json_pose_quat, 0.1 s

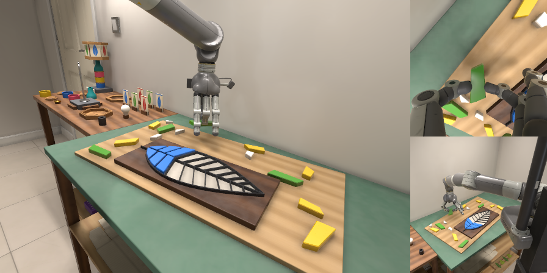R 596 431 79, -1 -4 -100, -21 -98 4, 23, tips 0 -25 159, 30 101 174, 0 21 160, -30 103 173. Base. Camera 356 -275 339, 31 87 -39, 95 -31 6
{"arm": {"position": [0.596, 0.431, 0.079], "rotation": [0.019, 0.994, -0.107, -0.003], "gripper": 0.023, "thumb": [0.000, -0.025, 0.159], "index": [0.030, 0.101, 0.174], "middle": [0.000, 0.021, 0.160], "ring": [-0.030, 0.103, 0.173]}, "base": [0.000, 0.000, 0.000]}

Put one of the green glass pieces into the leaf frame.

{"arm": {"position": [0.587, 0.415, 0.086], "rotation": [0.019, 0.998, 0.063, 0.000], "gripper": 0.008, "thumb": [0.000, -0.013, 0.152], "index": [0.030, 0.098, 0.175], "middle": [0.000, 0.002, 0.150], "ring": [-0.030, 0.104, 0.172]}}
